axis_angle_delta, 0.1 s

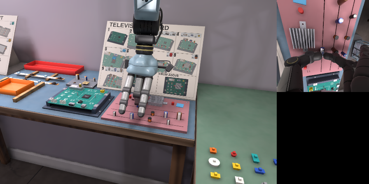R 625 -335 16, -20 2 -98, -97 9 20, 1, tips 0 -14 158, 30 118 162, 0 11 160, -30 118 162. Camera -27 -426 379, 89 14 -43, 16 -99 2

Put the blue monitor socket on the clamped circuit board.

position: 0.0 0.0 0.5; gripper: 0.0; thumb: 0.0 0.1 0.0; index: 0.0 0.0 0.0; middle: 0.0 -0.1 -0.1; ring: 0.0 0.0 0.0
